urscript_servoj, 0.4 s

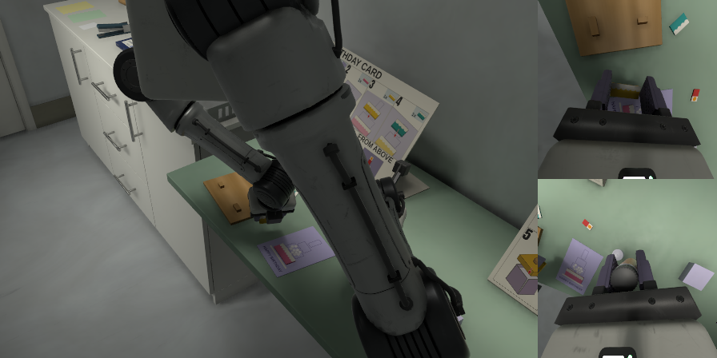R joints 29 17 -96 96 10 -46 -150, 266 91 139, 21 53 -82, 93 -37 1, 28. L joints -42 -1 -18 100 -40 -79 -48, 41 208 65, -12 50 -86, 98 22 0, 45. Torso joints 621. Base. Camera 82 -643 825, -4 79 -62, 100 5 0
servoj([0.5070, 0.2951, -1.6757, 1.6805, 0.1829, -0.8065, -2.6191]) # right
rq_move(180) # right
servoj([-0.7349, -0.0146, -0.3065, 1.7487, -0.7016, -1.3868, -0.8430]) # left
rq_move(132) # left
set_torso([0.621])
set_base([0.000, 0.000, 0.0000])

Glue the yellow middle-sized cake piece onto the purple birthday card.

rq_move(255) # right
servoj([-0.6869, 0.1211, -0.5231, 1.7248, -0.8182, -1.2796, -1.0916]) # left
rq_move(148) # left
set_base([0.000, 0.000, -0.0004])
